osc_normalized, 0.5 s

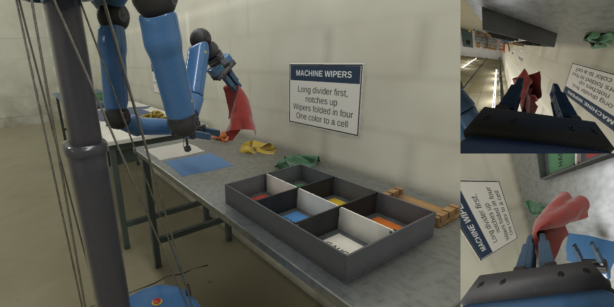R 446 -20 388, 62 0 -78, -78 1 -62, 12. L 406 117 180, 40 -91 -7, 91 41 0, 55. Base. Camera -264 -1117 512, 50 82 -29, 85 -53 -5

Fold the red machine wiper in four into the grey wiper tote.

[0.000, 0.000, 0.000, 0.000, 0.000, 0.000, 0.82, -0.134, -0.325, 0.060, -0.034, -0.021, 0.529, -0.18, 0.000, 0.000, 0.000]
